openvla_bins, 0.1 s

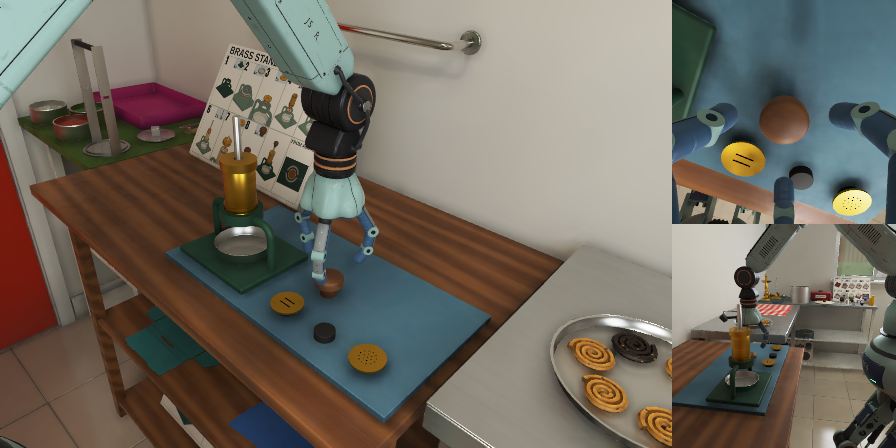R -10 54 772, -5 87 50, 70 38 -60, 78, tips 0 -47 146, 41 23 146, -41 23 147. Base. Camera 1312, 4 -87 -50

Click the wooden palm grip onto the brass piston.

128 131 130 128 128 128 129 128 132 128 124 126 128 131 126 128 128 128 128
